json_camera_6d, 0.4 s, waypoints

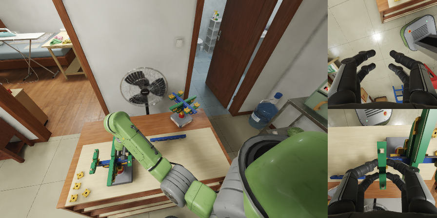R -175 228 670, 0 71 71, -99 12 -12, 12, tips 18 -14 146, 18 14 146, -18 14 146, -18 -14 146. L -576 472 432, 0 71 70, 99 10 -10, 31, tips 18 24 146, 18 -23 146, -18 -24 147, -18 24 146. Base. Head -25 45. Camera 1686, 0 -71 -70
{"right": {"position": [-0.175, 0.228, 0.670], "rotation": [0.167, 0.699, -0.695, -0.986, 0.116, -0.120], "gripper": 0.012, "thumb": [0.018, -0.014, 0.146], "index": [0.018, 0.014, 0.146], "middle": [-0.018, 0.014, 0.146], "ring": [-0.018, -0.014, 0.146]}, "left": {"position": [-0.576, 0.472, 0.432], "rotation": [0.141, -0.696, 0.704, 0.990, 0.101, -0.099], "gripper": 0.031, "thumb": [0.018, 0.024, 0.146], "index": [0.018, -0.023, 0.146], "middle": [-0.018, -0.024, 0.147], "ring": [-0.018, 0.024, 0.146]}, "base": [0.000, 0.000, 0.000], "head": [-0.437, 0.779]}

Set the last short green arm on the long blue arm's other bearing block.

{"right": {"position": [-0.174, 0.238, 0.680], "rotation": [0.168, 0.699, -0.695, -0.986, 0.116, -0.121], "gripper": 0.000, "thumb": [0.018, -0.001, 0.140], "index": [0.018, -0.004, 0.137], "middle": [-0.018, -0.005, 0.137], "ring": [-0.018, 0.005, 0.138]}, "left": {"position": [-0.577, 0.473, 0.432], "rotation": [0.141, -0.695, 0.705, 0.990, 0.101, -0.098], "gripper": 0.032, "thumb": [0.018, 0.024, 0.147], "index": [0.018, -0.023, 0.146], "middle": [-0.018, -0.024, 0.147], "ring": [-0.018, 0.023, 0.146]}, "base": [0.000, 0.000, 0.000], "head": [-0.436, 0.779]}
